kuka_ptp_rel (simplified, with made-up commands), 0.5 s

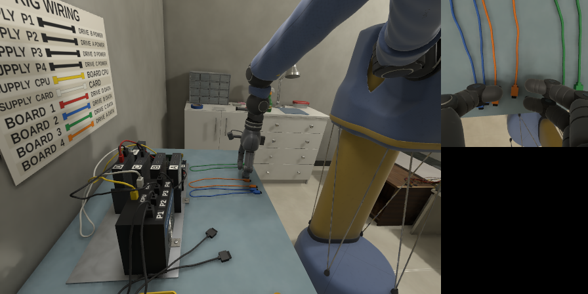R joints 115 37 106 130 53 -7 -66, 144 -740 842, 0 -6 -100, -99 12 -1, 31, tips 0 -29 158, 15 24 160, -15 25 160. Torso joints 684. Base. Camera 787 -902 1231, -91 9 -41, 7 100 7

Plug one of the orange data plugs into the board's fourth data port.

PTP_REL {A1 -2.08, A2 1.41, A3 3.55, A4 -0.97, A5 -1.37, A6 -1.82, A7 0.26}
GRIP(24.2)
SET_thumb({thumb_x 0.0, thumb_y 3.2, thumb_z -0.7})
SET_index({index_x 0.0, index_y -2.5, index_z -0.2})
SET_middle({middle_x 0.0, middle_y -1.7, middle_z -0.5})
